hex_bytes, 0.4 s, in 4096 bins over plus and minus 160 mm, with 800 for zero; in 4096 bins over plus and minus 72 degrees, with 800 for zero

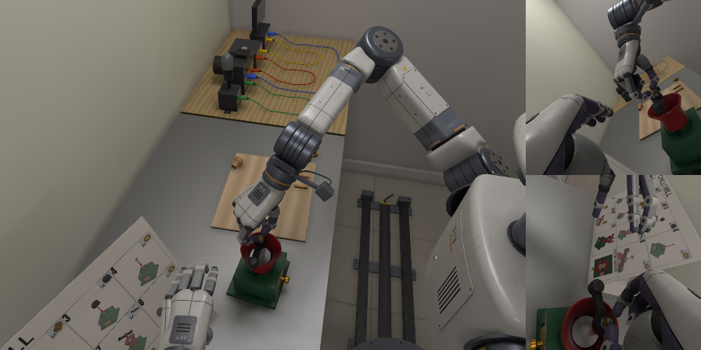R -11 659 451, 0 100 0, -81 0 -59, 3, tips 17 33 107, 18 58 108, 6 45 64, -10 42 57, -22 41 52. L -97 632 290, 3 82 57, -5 57 -82, 96, tips 15 12 123, 21 -106 124, 4 -106 125, -13 -107 122, -28 -104 102. Base. Camera 835, 0 72 69, 100 0 0

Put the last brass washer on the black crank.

7FD7FC83780B7F7800FFF800800800800800800800800800800800800800800800800800800800800800000800800800800800800800800800800800800800800800800800800
